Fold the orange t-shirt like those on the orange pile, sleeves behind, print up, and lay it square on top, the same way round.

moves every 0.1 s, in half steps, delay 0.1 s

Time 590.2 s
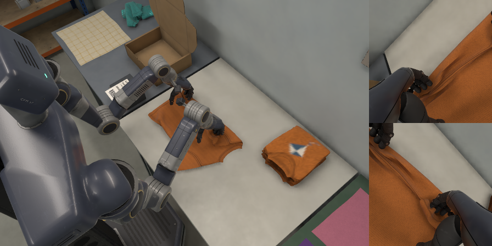C557 R502751398482597482569526568071t515504625i521589625m504589626r487590621l472591608e455729329 L476751444478597487416474452070t515496625i521411625m504410625r487411621l473409609e403729407

R479500484 L484500487
R478502483 L483502486
R478500483 L483502486
R479502481 L484500487
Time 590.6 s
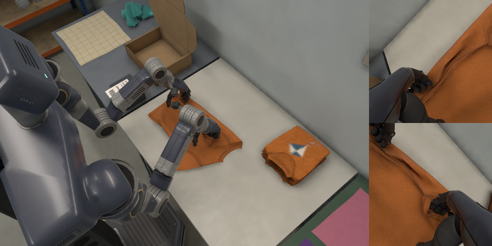C557 R497752394482597482569526568071t515504625i521589625m504589626r487590621l472591608e453730325 L472752442478597487416474452070t515496625i521411625m504410625r487411621l473409609e400731404

R478502483 L482500488
R478502483 L482500488
R478500483 L483498489
R478500483 L482496491
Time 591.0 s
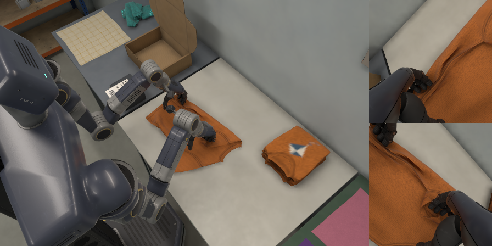C557 R493752391482597482569526568071t515504625i521589625m504589626r487590621l472591608e451732321 L468752439478597487416474452070t515496625i521411625m504410625r487411621l473409609e397732402

R478498483 L482496491
R478496483 L482494491
R479494484 L482490491
R479490484 L479490491
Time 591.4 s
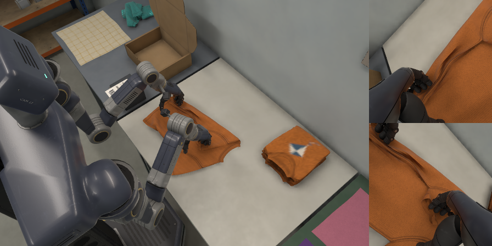C557 R488752387482597482569526568071t515504625i521589625m504590626r487590621l472591608e449733316 L465751437478597487416475452070t515496625i521411625m504410625r487411621l473409609e395732400

R479488484 L479488491
R481484485 L479486491
R482482483 L479484491
R482480483 L479484491
